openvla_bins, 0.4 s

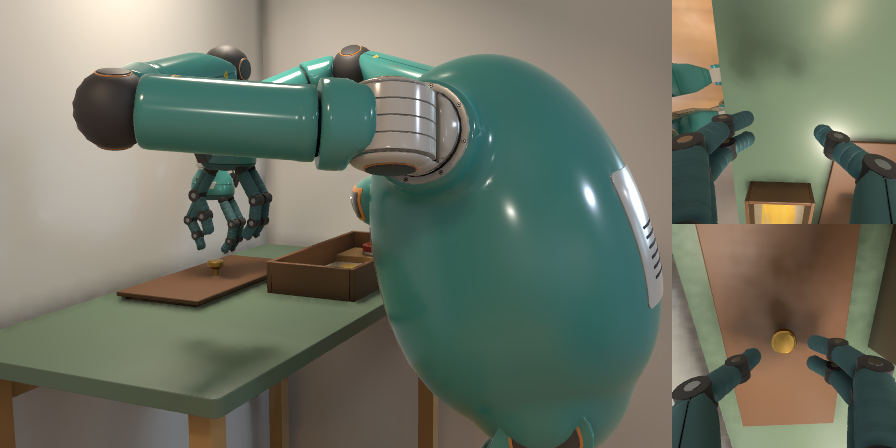R -237 37 1684, 2 99 15, 90 5 -43, 46, tips 0 -32 145, 12 31 147, -12 31 147. L -161 4 1309, 1 99 15, -90 -6 43, 60, tips 0 39 145, 12 -38 146, -12 -38 146. Base. Camera 377, -1 -99 -16

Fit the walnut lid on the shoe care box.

128 135 129 128 128 128 91 128 129 128 128 128 128 128 128 128 128 128 128 128 128 128 121 128 128 128 128 128 128 128 128 128 128 128 128
